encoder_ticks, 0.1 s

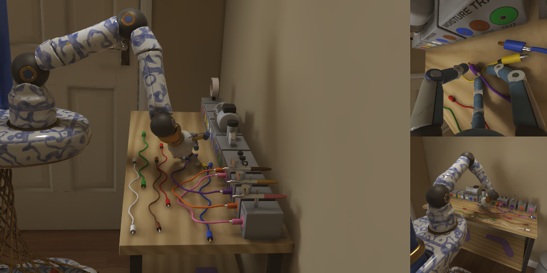R joints -6 59 -33 109 -79 -72 -152, 569 1 22, 43 63 -65, -37 -53 -76, 30, tips 0 -29 147, 20 13 147, -13 7 147. Torso joints 531. Base. Camera 405 -1501 660, 12 93 -35, 99 -11 6
1985,2714,1669,3283,1155,1230,321,30,0,-29,147,20,13,147,-13,7,147,531,0,0,2048

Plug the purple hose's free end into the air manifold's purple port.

1987,2722,1674,3275,1151,1227,329,26,0,-33,147,11,12,148,-12,6,147,531,0,0,2048
